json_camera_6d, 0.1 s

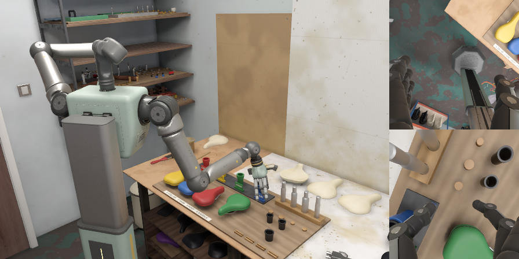R 363 311 1707, 32 92 22, -34 33 -88, 59, tips 0 -39 145, 23 102 129, 0 37 147, -23 103 129. L -489 -155 1897, 5 93 36, 95 6 -29, 126, tips 0 76 145, 23 -74 147, 0 -74 147, -23 -74 147. Base. Camera 1059, -5 -93 -36
{"right": {"position": [0.363, 0.311, 1.707], "rotation": [0.884, -0.212, -0.416, -0.336, 0.328, -0.883], "gripper": 0.059, "thumb": [0.000, -0.039, 0.145], "index": [0.023, 0.102, 0.129], "middle": [0.000, 0.037, 0.147], "ring": [-0.023, 0.103, 0.129]}, "left": {"position": [-0.489, -0.155, 1.897], "rotation": [0.294, -0.359, 0.886, 0.955, 0.064, -0.291], "gripper": 0.126, "thumb": [0.000, 0.076, 0.145], "index": [0.023, -0.074, 0.147], "middle": [0.000, -0.074, 0.147], "ring": [-0.023, -0.074, 0.147]}, "base": [0.000, 0.000, 0.000]}

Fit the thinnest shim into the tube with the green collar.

{"right": {"position": [0.363, 0.334, 1.664], "rotation": [0.835, -0.233, -0.499, -0.419, 0.321, -0.850], "gripper": 0.059, "thumb": [0.000, -0.039, 0.145], "index": [0.023, 0.103, 0.129], "middle": [0.000, 0.038, 0.146], "ring": [-0.023, 0.103, 0.129]}, "left": {"position": [-0.489, -0.155, 1.897], "rotation": [0.294, -0.361, 0.885, 0.955, 0.064, -0.291], "gripper": 0.126, "thumb": [0.000, 0.076, 0.145], "index": [0.023, -0.074, 0.147], "middle": [0.000, -0.074, 0.147], "ring": [-0.023, -0.074, 0.147]}, "base": [0.000, 0.000, 0.000]}
